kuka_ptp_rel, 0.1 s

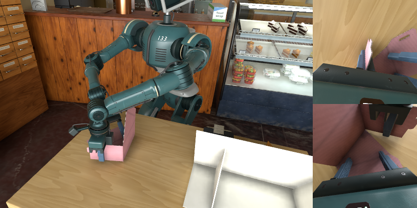R joints 69 3 -86 68 -94 41 -23, 511 181 17, 13 71 -69, 98 -18 0, 80. L joints 93 27 -114 56 -74 72 -21, 604 236 19, 1 -2 -100, -73 -68 0, 1. Torso joints 328. Base. Camera 883 777 602, -62 -60 -51, -71 70 4

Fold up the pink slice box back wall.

L: PTP_REL {A1 0.42, A2 1.28, A3 0.21, A4 3.52, A5 -1.06, A6 -0.62, A7 -4.30}
L: GRIP(4.3)
